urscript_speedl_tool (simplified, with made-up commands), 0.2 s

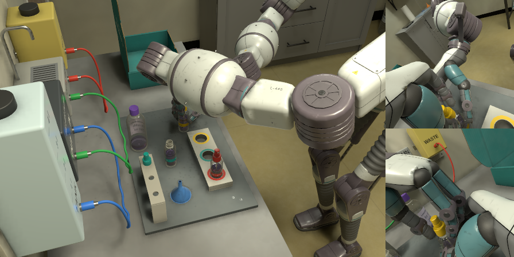R -42 837 977, -41 50 -76, -88 -1 48, 25, tips 22 35 153, 30 81 154, 6 81 155. L -42 795 974, 0 100 -1, -34 -1 -94, 25, tips 23 -36 153, 30 -81 155, 5 -81 155. Base. Camera 901, -1 67 74, 100 2 0

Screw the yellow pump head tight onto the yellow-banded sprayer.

right: speedl(in_tool([0.000, -0.001, 0.000, -0.39, 0.01, 0.24]), a=5)
right: rq_move(233)
right: set_thumb([0.000, 0.000, 0.000])
right: set_index([0.000, 0.000, 0.000])
right: set_middle([0.000, 0.000, 0.000])
left: speedl(in_tool([-0.002, -0.004, 0.003, -0.01, -0.02, -1.61]), a=5)
left: rq_move(194)
left: set_thumb([-0.006, -0.001, 0.000])
left: set_index([0.001, 0.009, 0.000])
left: set_middle([0.000, 0.000, 0.000])
set_base([0.000, 0.000, 0.00])
